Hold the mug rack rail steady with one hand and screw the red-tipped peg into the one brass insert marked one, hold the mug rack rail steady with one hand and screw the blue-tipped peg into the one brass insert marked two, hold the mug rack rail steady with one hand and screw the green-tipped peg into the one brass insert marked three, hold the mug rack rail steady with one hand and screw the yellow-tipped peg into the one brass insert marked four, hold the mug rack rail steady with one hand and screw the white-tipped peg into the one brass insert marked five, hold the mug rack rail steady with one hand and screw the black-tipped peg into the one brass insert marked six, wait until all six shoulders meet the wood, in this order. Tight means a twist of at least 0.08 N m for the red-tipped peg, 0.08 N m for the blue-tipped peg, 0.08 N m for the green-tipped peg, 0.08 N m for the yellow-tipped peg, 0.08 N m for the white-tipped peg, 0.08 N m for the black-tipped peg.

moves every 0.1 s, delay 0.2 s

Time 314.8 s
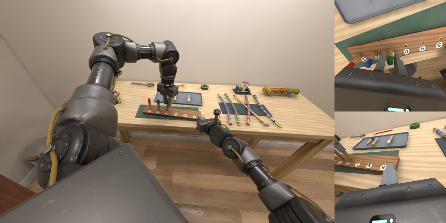C541 R544627384482533593598500519000e573598259 L499617400500600500580500440023e447535372

L500501501500444500500e501499500
L500501501500444500500
L501500500500444500500e501499500
L501501501500444500500
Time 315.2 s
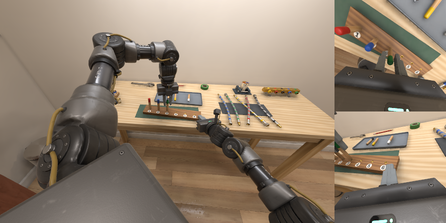C541 R544627384482533593598500519000e573597259 L498617400500600500596500529023e447535372

L501501501500444500500e502498500
L500501501499444500500
L500500501500444500500e500500500
L500501500500444500500
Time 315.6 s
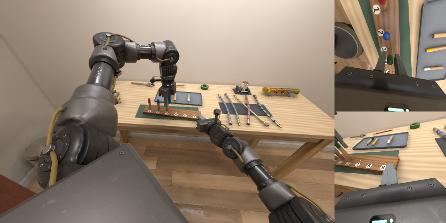C541 R544627384482533593598500519000e573597259 L499617400500600500543500590023e447535372

L501501500500444500500e500497499
L500501501500444500500
L500500501500444500500
L500501501500444500500e500499500
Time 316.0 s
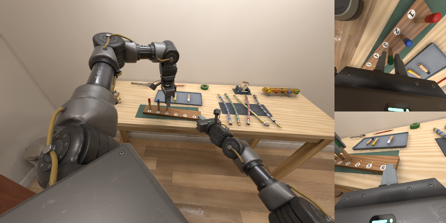C541 R544627384482533593598500519000e573598259 L499617399500600500472500596023e447535372

L500502501500444500500e501495499
L501501500500448500493
L501500500500467499500
L500500501500490499500
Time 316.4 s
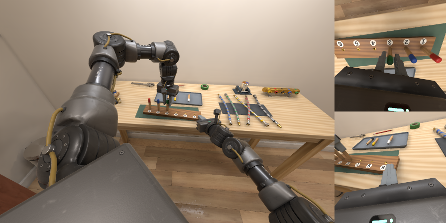C541 R544627384482533593598500519000e573597259 L499617400500600501406499535023e447534372

L500501501499520500500
L501501501500544501494e503494499
L501501501500555500500
L500501501500556500495
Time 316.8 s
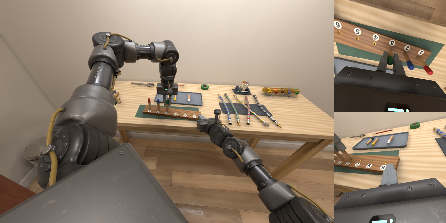C541 R544627384482533593598500519000e573597259 L499617400500600500402500518016e447535372

L500501501500556500500e502493499
L500501501500556500495
L500501501500557500500
L500501501500557501500e503493498
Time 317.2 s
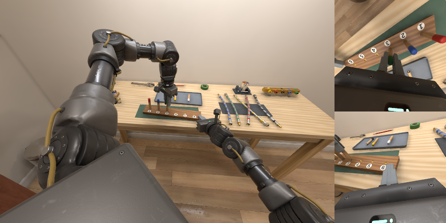C541 R544627384482533593598500519000e573597259 L499617400500600500446500584013e447533372

L500501501500556501500
L500501501500556500500
L500501501500557500500e500500500
L500501501500556500500
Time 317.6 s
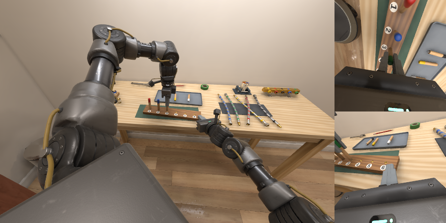C541 R544627384482533593598500519000e573597259 L499617400500600500526500597013e448530371

L500501501500556500500e500502501
L501501501500556500500
L500501501500556500500
L500501501500557500500e499502500
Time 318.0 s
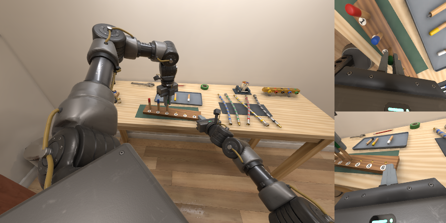C541 R544627384482533593598500519000e573597259 L499617400500600500589500546013e448530371

L500501501500557500500
L501501501500557500500
L501501501500556500500e500500500
L501501501500556500500
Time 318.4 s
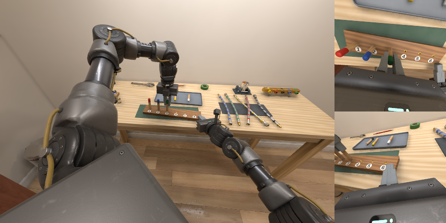C541 R544627384482533593598500519000e573597259 L498617400500600500594500465013e448530371

L500501501500557500500
L500501501500556500500e498501500
L500501501500556500500
L501501501500557500500
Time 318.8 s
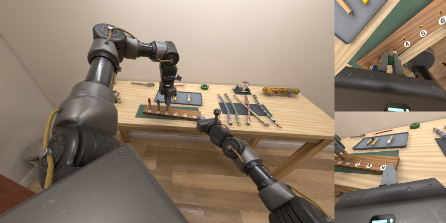C541 R544627384482533593598500519000e573597259 L499617400500600500537500407013e448529371

L501501501500557500500e500503501
L501501501500557500500
L501501501500557500500
L501501501500553500500
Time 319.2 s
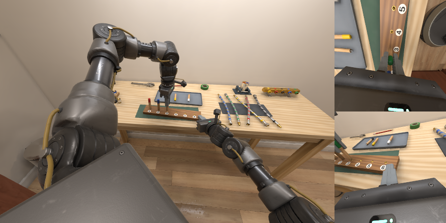C541 R544627384482533593598500519000e573597259 L499617400500600500466500406013e448530371

L500501501500533500500
L500501501500512500500
hold
hold
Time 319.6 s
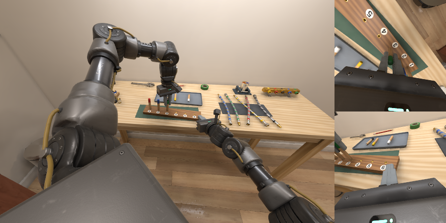C541 R544627384482533593598500519000e573597259 L499618400500600500409500459013e448529371

L501501501500499500515
L501501501500495500510
L501501501500476500500
L500501500500456500500
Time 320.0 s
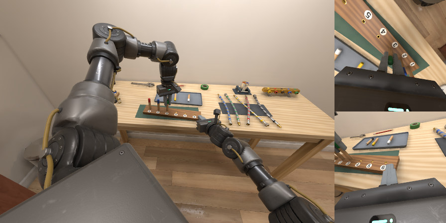C541 R544627384482533593598500519000e573597259 L499618400500600500408500461016e448529371

L500501501500446500500e498504501
L500501501500444500500
L501500501500444500500
L500500500500443500500
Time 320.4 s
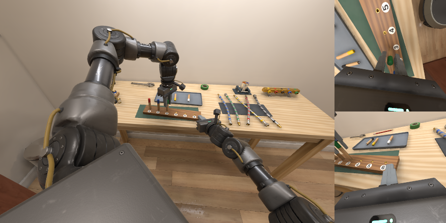C541 R544627384482533593598500519000e573597259 L499618400500600500433500425023e448531371

L500501501500444500500
L500501501500444500500e500505501
L501501500500444500500
L501501500500444500500
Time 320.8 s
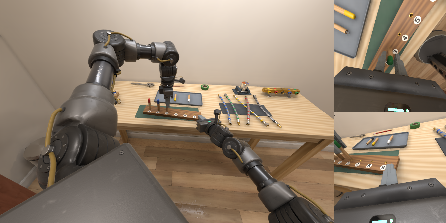C541 R544627384482533593598500519000e573598259 L498618400500600500520500402023e447534372

L501501501500443500500e499501500
L500501501500443500500e501495499
L500500501500444500500
L501500500500444500500
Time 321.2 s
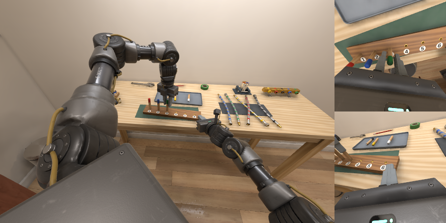C541 R544627384482533593598500519000e573597259 L499618400500600500586500449023e447535372

L501501501500444500500e500500500
L500502501500444500500e501495499
L500501501500445500500
L500500500500443500500
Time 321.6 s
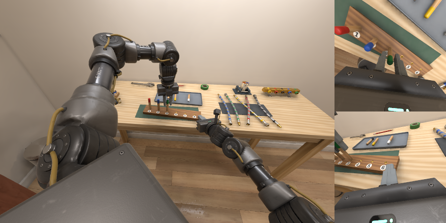C541 R544627384482533593598500519000e573597259 L499617400500600500598500519023e447535372

L500501501500444500500e500500500
L501501501500444500500
L501500500500444500500e501500500
L500501500499443500500
